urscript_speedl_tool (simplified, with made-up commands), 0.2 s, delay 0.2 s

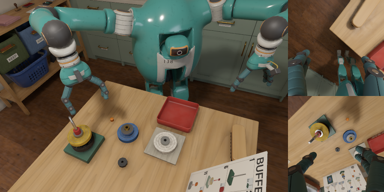R -222 458 442, 12 98 -15, 82 -1 57, 99, tips 0 -59 145, 12 57 146, -12 57 147. L 380 540 569, 0 100 0, -98 0 -22, 126, tips 0 75 145, 12 -74 147, -12 -74 147. Base. Camera 690, -6 71 71, 100 8 0

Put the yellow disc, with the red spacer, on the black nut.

right: speedl(in_tool([0.043, -0.122, 0.037, 0.03, -0.10, 0.20]), a=5)
right: rq_move(54)
right: set_thumb([0.000, 0.000, 0.000])
right: set_index([0.000, 0.000, 0.000])
right: set_middle([0.000, 0.000, 0.000])
left: speedl(in_tool([0.000, 0.000, 0.000, 0.00, 0.00, 0.00]), a=5)
left: rq_move(0)
left: set_thumb([0.000, 0.000, 0.000])
left: set_index([0.000, 0.000, 0.000])
left: set_middle([0.000, 0.000, 0.000])
set_base([0.000, 0.000, 0.00])
